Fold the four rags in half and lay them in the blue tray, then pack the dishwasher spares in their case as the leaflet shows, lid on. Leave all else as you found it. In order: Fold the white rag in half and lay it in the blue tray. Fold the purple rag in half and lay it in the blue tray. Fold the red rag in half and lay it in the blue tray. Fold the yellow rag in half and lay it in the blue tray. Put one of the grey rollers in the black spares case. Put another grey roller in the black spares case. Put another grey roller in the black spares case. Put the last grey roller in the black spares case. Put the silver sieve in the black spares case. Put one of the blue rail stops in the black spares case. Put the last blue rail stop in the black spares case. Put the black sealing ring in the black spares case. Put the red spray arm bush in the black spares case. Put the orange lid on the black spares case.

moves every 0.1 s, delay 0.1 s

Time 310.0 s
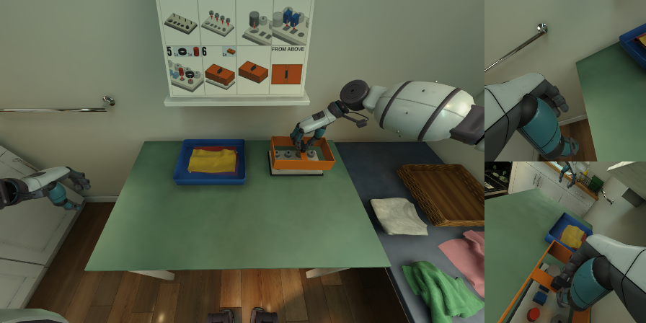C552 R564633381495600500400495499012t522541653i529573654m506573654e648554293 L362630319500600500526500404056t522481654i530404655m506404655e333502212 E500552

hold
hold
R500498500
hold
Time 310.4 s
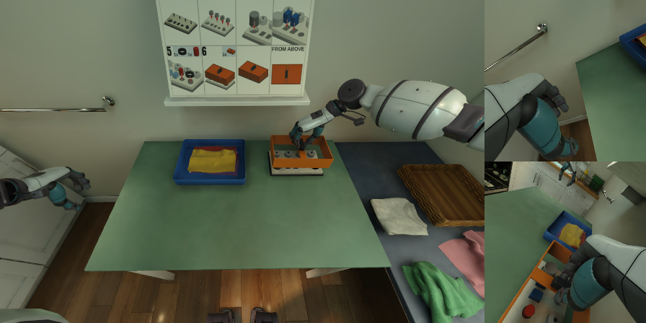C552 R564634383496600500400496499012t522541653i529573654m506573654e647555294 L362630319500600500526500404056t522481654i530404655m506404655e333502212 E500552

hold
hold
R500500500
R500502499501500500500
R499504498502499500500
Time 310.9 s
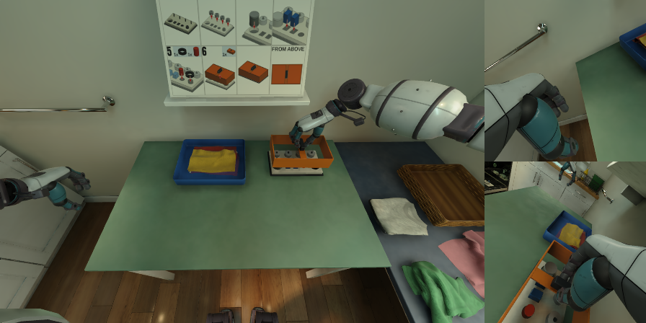C552 R564634383496600501400496499012t522541653i529573654m506573654e647555294 L362630319500600500526500404056t522481654i530404655m506404655e333502212 E500552

R499505498
R499506499501499500500
R500508499
R500509499
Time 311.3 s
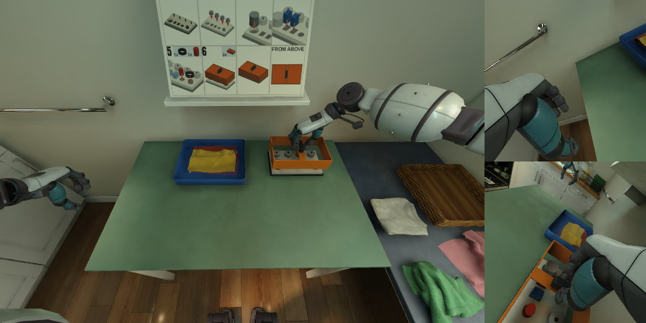C552 R563637383496600502400496497012t522541653i529573654m506573654e647556293 L362630319500600500526500404056t522481654i530404655m506404655e333502212 E500552

R500509500
R500508500501500500500
R500508500
R500507500
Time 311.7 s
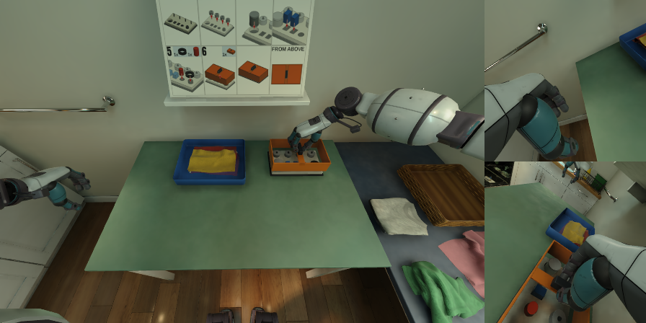C552 R563641383496600503400496497012t522541653i529573654m506573654e646558293 L362630319500600500526500404056t522481654i530404655m506404655e333502212 E500552

R500506500e498500503
R500505499
R500503499
hold
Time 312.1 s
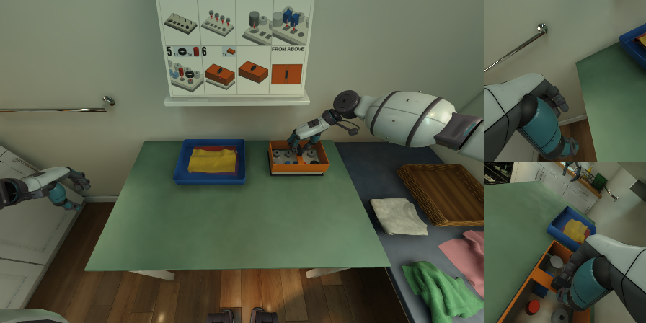C552 R563644383496600503400496497012t522541653i529573654m506573654e646559294 L362630319500600500526500404056t522481654i530404655m506404655e333502212 E500552

hold
R500499500
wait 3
R499500500
R499501500
R500502500
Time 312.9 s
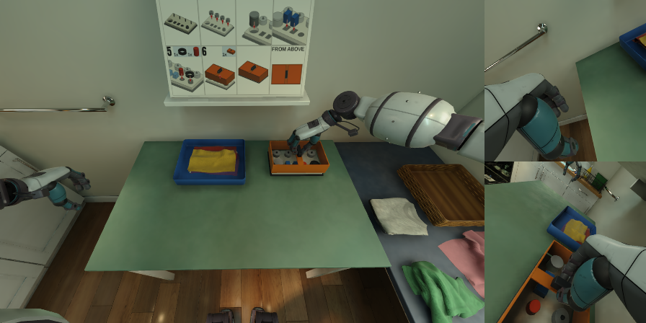C552 R563644383496600503400496497012t522541653i529573654m506573654e646559294 L362630319500600500526500404056t522481654i530404655m506404655e333502212 E500552

R500503500
R500503500
R500503500
R500502500
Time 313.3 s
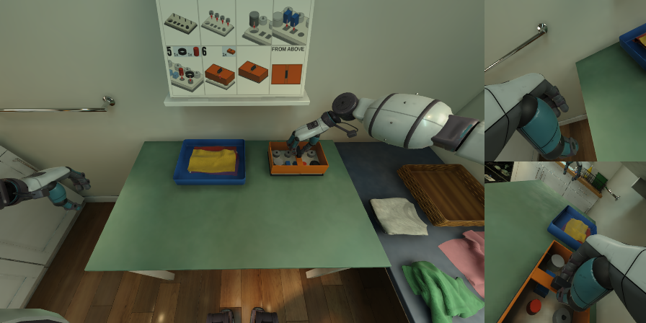C552 R563646383496600503400496497012t522541653i529573654m506573654e645560294 L362630319500600500526500404056t522481654i530404655m506404655e333502212 E500552

hold
hold
hold
R500501500
R500503500
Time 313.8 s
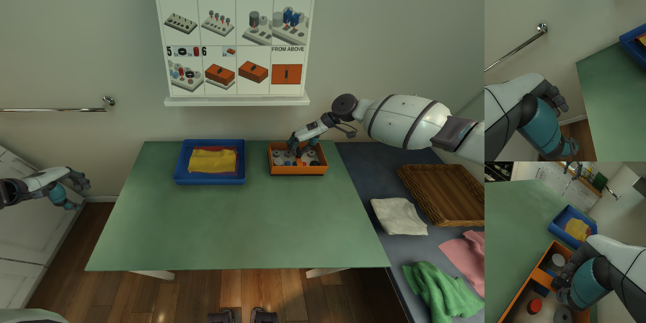C552 R563646383496600503400496497012t522541653i529573654m506573654e645560294 L362630319500600500526500404056t522481654i530404655m506404655e333502212 E500552

R500505500
R500504500
R500503500
R500502500
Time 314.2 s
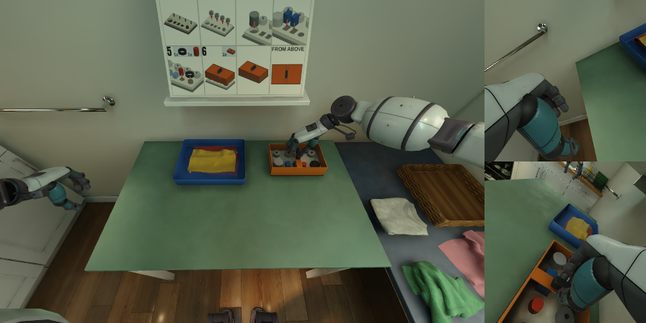C552 R563648383496600503400496497012t522541653i529573654m506573654e645561294 L362630319500600500526500404056t522481654i530404655m506404655e333502212 E500552

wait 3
R501503499
hold
R501504500
R501505500
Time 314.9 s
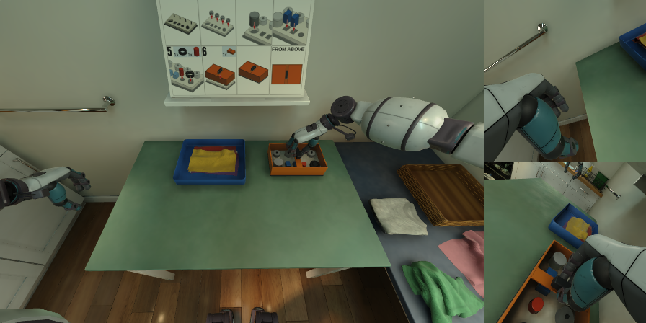C552 R563648383496600503400496497012t522541653i529573654m506573654e645561295 L362631319500600500526500404056t522481654i530404655m506404655e333502212 E500552

R501506500
R501507500
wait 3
R501507499500500500500
hold
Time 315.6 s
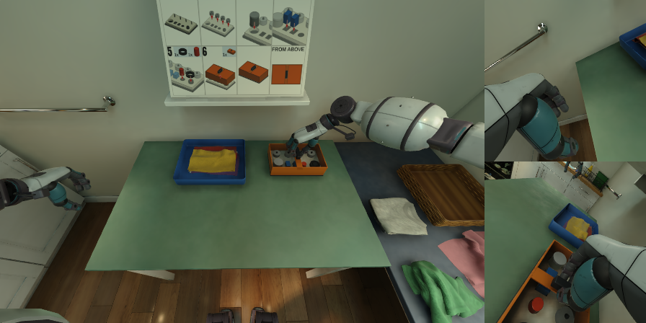C552 R563648384496600503400496497012t522541653i529573654m506573654e645561295 L362631319500600500526500404056t522481654i530404655m506404655e333502213 E500552

hold
R501505500
R501504500
R501502500
R501500500t501524491
R501499500
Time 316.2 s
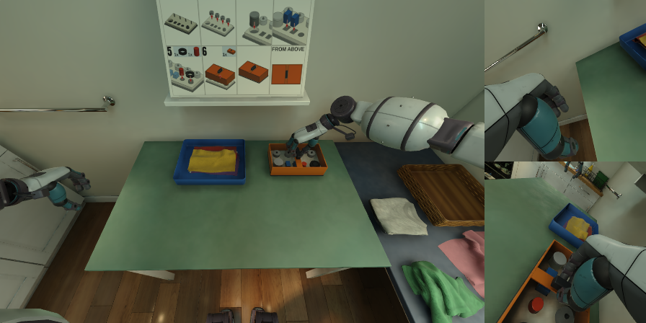C552 R563648383496600503400496497012t522541653i529573654m506573654e645561294 L362630319500600500526500404056t522481654i530404655m506404655e333502212 E500552

R501498500
hold
R500497499
hold
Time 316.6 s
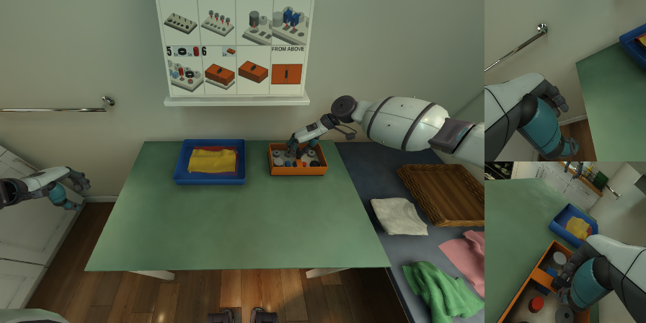C552 R564648383496600503400496497012t521541653i529573654m506573654e645561294 L362630319500600500526500404056t522481654i530404655m506404655e333502212 E500552

hold
hold
R500497500
R500495500
R500493500e500494502
